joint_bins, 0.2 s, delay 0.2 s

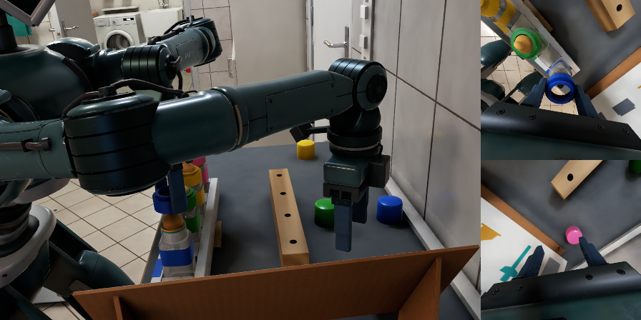R joints 102 34 -102 70 -79 89 65, 570 -229 162, 0 0 -100, 50 87 0, 69. L joints 103 -11 -86 91 102 -91 135, 300 -146 188, 0 0 -100, 55 -84 0, 52. Torso joints 304. Base. Camera 434 -766 509, -3 92 -39, 100 -1 -8

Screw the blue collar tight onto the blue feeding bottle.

128 128 128 128 128 128 128 159 124 127 123 129 124 132 129 113 128 128 128 128
